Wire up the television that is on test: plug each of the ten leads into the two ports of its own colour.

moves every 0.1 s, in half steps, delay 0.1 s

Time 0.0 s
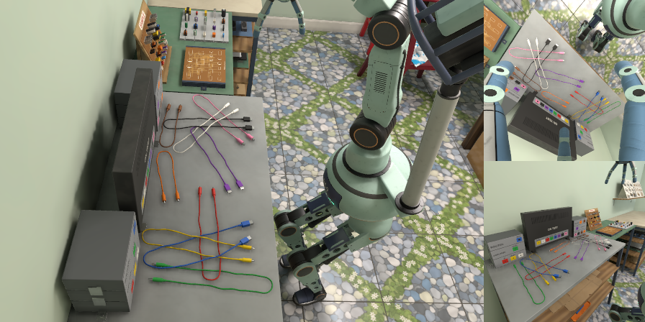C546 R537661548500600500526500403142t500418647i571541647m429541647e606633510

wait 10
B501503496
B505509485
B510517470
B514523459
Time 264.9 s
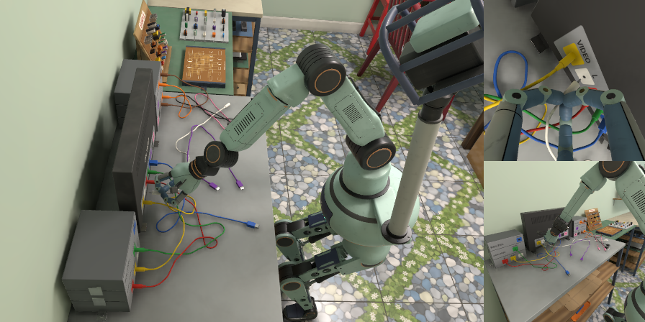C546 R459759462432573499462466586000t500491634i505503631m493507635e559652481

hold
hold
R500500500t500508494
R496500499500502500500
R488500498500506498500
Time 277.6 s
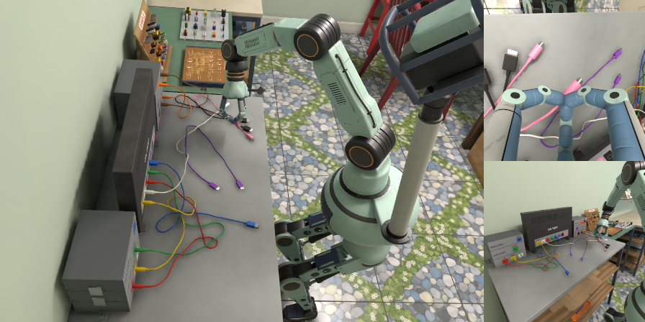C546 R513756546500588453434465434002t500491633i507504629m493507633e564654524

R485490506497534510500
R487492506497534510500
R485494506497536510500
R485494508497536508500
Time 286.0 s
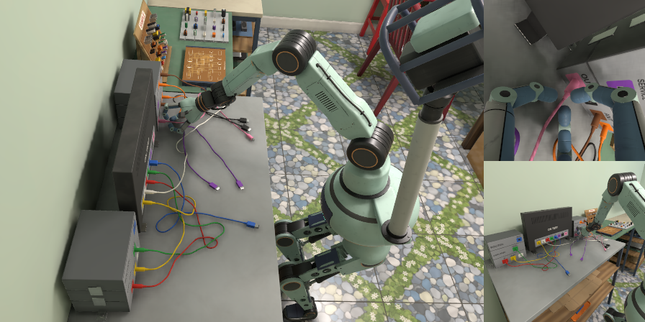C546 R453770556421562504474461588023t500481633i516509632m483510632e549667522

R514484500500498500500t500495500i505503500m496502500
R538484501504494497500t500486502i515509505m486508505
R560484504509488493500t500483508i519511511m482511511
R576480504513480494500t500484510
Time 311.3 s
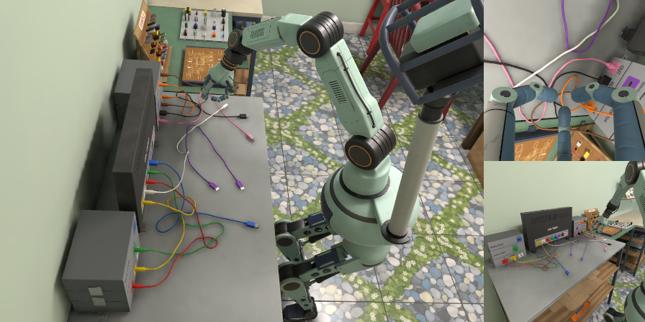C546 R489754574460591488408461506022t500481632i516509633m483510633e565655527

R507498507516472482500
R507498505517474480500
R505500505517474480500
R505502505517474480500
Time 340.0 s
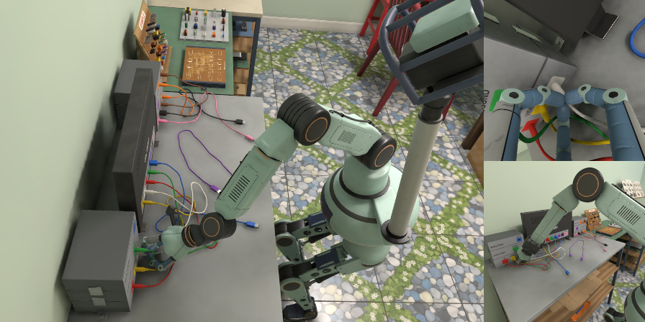C546 R453772417423564501564577501008t500487631i510505632m490505631e549671455

R506498499i507505501m492506501
R508496499i503502500m494505501
R510492499m495504501
R516486500500498500500m497504501
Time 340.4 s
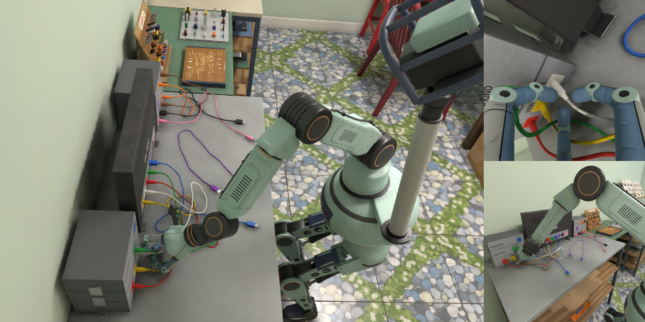C546 R455770417423564500564577501023t500481632i516510632m482510632e551670455

R534484502504490497500
R554482505509478491500m500501500
R563482508512472487500m501499500
R563480512512468487500m502497500
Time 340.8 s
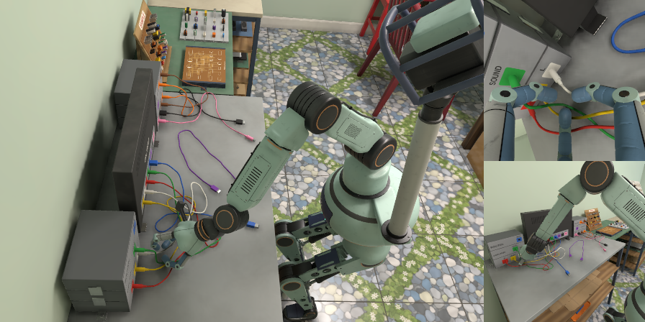C546 R466767418427568494566573514025t500481632i516510632m481512633e556661460

R557480513511466489500m502497500
R553480515511466489500m502498500
R546482516511466491500
R542482517511466493500
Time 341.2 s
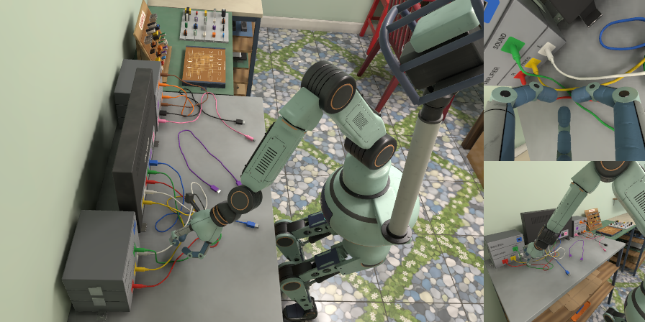C546 R479762421436574480563566541022t500481632i516510632m483509633e564652468

R538482521511466493500
R536482521511466493500
R534484520511466495500
R529486522511464495500
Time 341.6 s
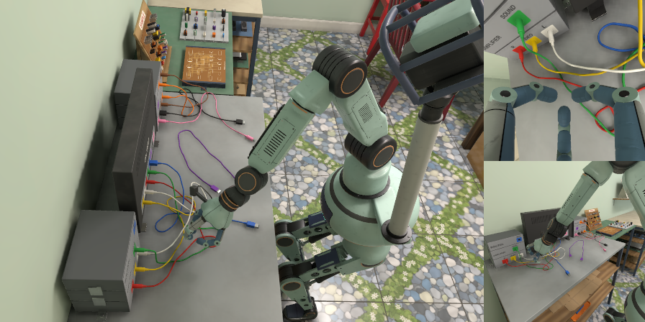C546 R487758425445578471551559562022t500481632i516510632m483509633e570646475

R527488524511464495500
R527490524511466495500
R525488523510464497500
R525490523510464497500
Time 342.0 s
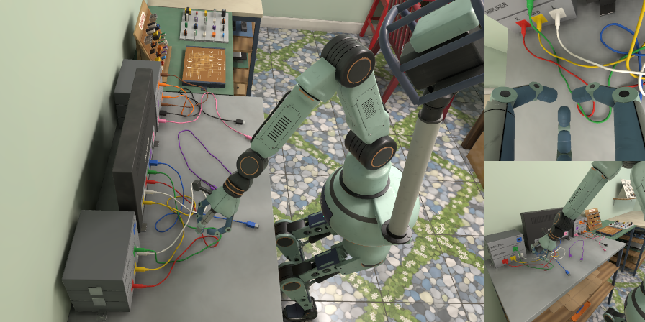C546 R493755430454582465536553577022t500481632i516510632m483509633e574642480

R524492521508464497500
R521494523508464497500
R519494523508466499500
R519496523508466499500
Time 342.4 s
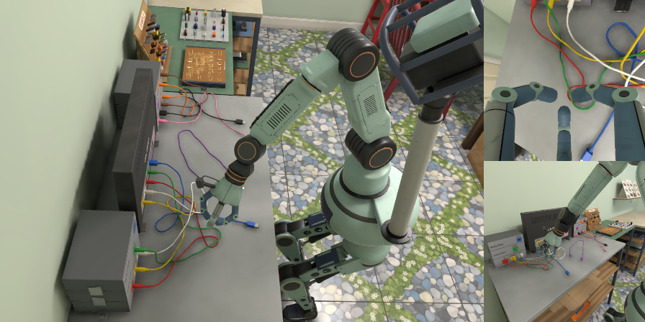C546 R499754435467585459510547588022t500481632i516510632m483509633e577641484

R519496523510464497500
R518498520510464497500
R516500520508464497500
R516500520507464495500
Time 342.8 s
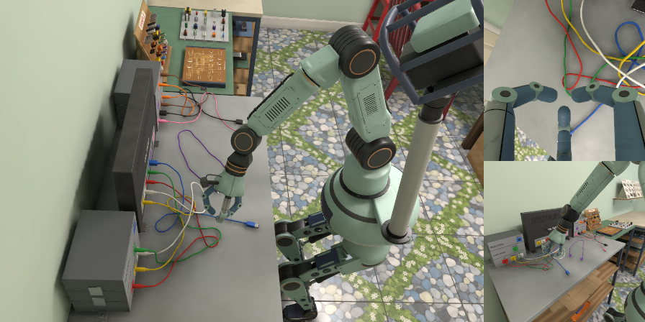C546 R503753439478588457489541591022t500481632i516510632m483509633e577640486

R516502520507464495500
R516504520507464495500
R516504520507464495500
R516506520505464495500
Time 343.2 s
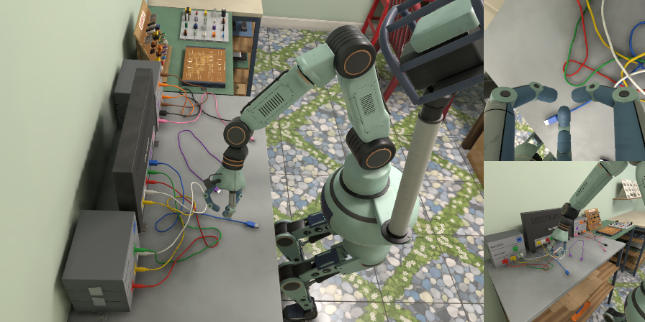C546 R507754444493590458466537586022t500481632i516510632m483509633e575641486

R514508518505464493500
R514510518505464493500
R514512518503466492500
R514512516503466490500
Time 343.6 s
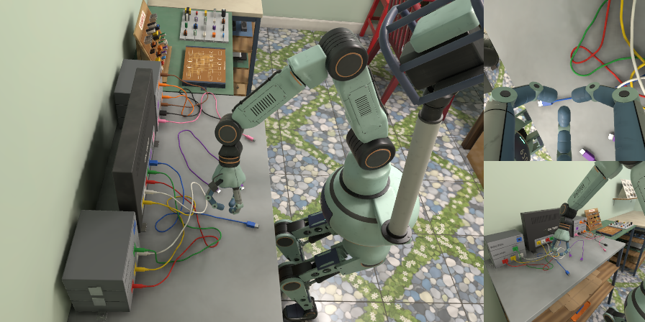C546 R510756448509592461445537575022t500481632i516510632m483509633e570644486

R514514516503464488500
R512516514502464488500
R512518514502464488500
R512520514502466488500
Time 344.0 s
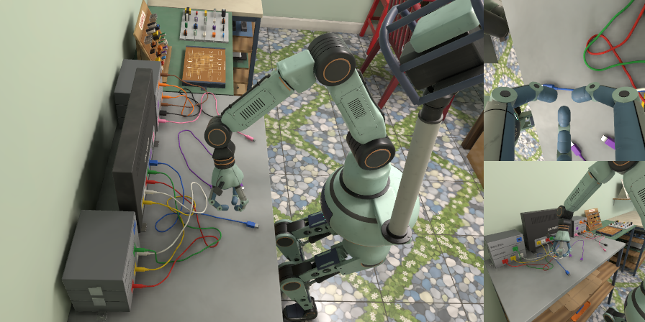C546 R514759452527591468430541558022t500481632i516510632m483509633e563649485

R511522509500466486500
R511526507500466486500
R509530505500466486500
R510530501498468484500
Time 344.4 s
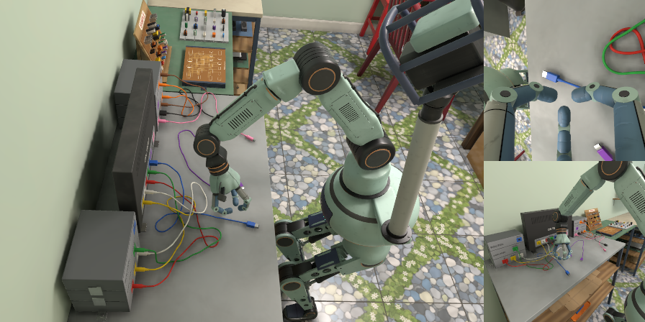C546 R517765454543587477422549539022t500481632i516510632m483509633e555655483

R506520501499482490500
hold
R502500500500500500500
hold
